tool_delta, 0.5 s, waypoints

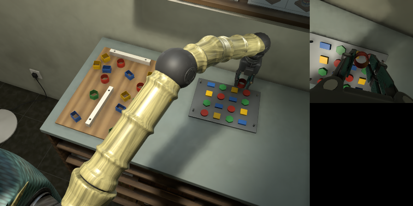R 410 1008 823, -1 100 1, 96 1 -30, 38. Base. Camera 1091, 1 82 57, 100 -1 0

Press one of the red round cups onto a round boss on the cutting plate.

R498535510500500499498 B500500500
